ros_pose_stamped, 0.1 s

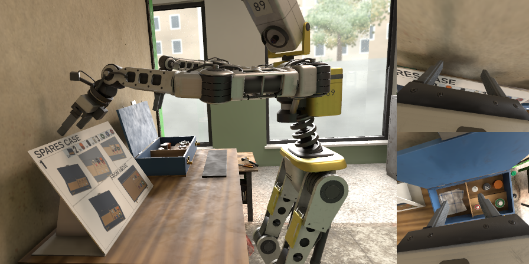R 557 -284 279, 31 -4 -95, -14 -99 0, 68. L 761 184 281, 73 -11 -67, -15 -99 0, 90. Base. Camera 408 1010 403, -3 -98 -19, -100 4 -6
right_pose: {position: {x: 0.5567, y: -0.2840, z: 0.2792}, orientation: {x: 0.985, y: -0.071, z: 0.156, w: 0.010}}
right_gripper: {position: 0.0680}
left_pose: {position: {x: 0.7614, y: 0.1840, z: 0.2809}, orientation: {x: 0.912, y: -0.069, z: 0.404, w: 0.032}}
left_gripper: {position: 0.0896}
base: {forward: 0.0000, left: 0.0000, turn_left: 0.000}

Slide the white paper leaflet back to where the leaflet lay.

right_pose: {position: {x: 0.5814, y: -0.2948, z: 0.3182}, orientation: {x: 0.985, y: -0.071, z: 0.157, w: 0.012}}
left_pose: {position: {x: 0.7698, y: 0.1827, z: 0.2658}, orientation: {x: 0.911, y: -0.068, z: 0.406, w: 0.032}}
base: {forward: -0.0001, left: 0.0001, turn_left: 0.000}
